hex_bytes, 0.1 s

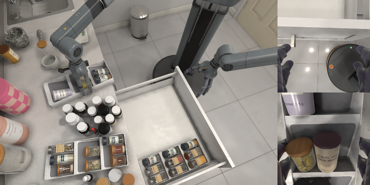R -335 820 464, -12 99 -6, -46 0 89, 147, tips 22 -84 176, 22 82 176, -22 82 176, -22 -83 175. L 367 912 502, -32 94 -11, -35 0 94, 151, tips 22 88 176, 22 -88 176, -22 -88 176, -22 88 176. Camera 1755, 0 90 43, 100 0 0

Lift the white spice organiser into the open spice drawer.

80080080080080080024F80083A8058007B97F78007BE7F780083C800800800800800800800000800800800800800800800800800800800800
